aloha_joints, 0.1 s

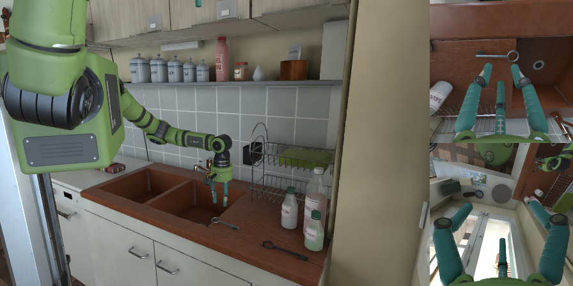R joints 165 19 -121 75 -24 111 -131, 335 -104 1534, 0 0 -100, 0 100 0, 102. L joints 36 41 -54 95 -128 89 -67, 447 223 916, -1 0 -100, -95 33 1, 41. Torso joints 900. Camera 233 -656 1376, 21 95 -24, 98 -22 -2
[0.625, 0.708, -0.939, 1.661, -2.238, 1.552, -1.170, 0.40, 2.875, 0.324, -2.104, 1.311, -0.424, 1.938, -2.281, 1.00, 0.900]

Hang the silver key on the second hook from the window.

[0.595, 0.649, -0.959, 1.520, -2.285, 1.447, -1.159, 0.40, 2.875, 0.323, -2.103, 1.311, -0.423, 1.938, -2.279, 1.00, 0.900]
